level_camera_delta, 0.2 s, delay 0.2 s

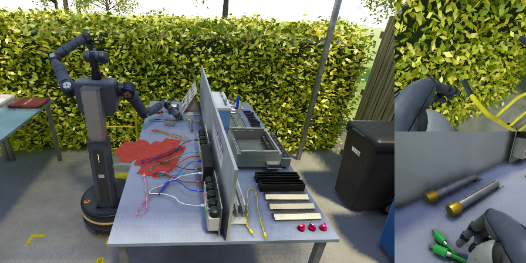R -123 1049 2389, 51 80 33, 58 -2 -82, 12, tips 14 27 125, 15 66 126, 6 43 74, -10 40 66, -21 39 59. L -911 492 2392, 0 100 0, 6 0 -100, 96, tips 15 12 123, 21 -106 124, 4 -106 125, -13 -107 122, -28 -104 102. Base. Camera 1081, 2 45 89, 100 -4 0

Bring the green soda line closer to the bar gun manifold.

R500500500500500500498t500501499i500499499m500500500r500500500l500500500 L500500500 B506500500
